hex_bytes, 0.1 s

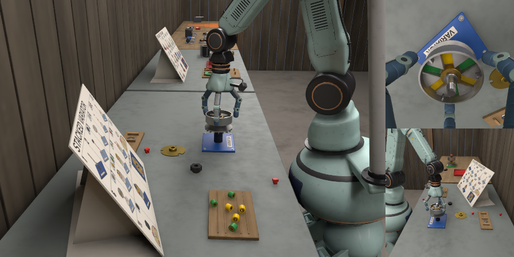R 91 408 1150, 1 100 0, -96 0 -29, 101, tips 0 -58 147, 51 29 147, -51 29 147. Base. Camera 512, 0 37 93, 100 0 0

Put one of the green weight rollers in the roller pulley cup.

8008007AD8008008004B3800800800800800800800800800800800800
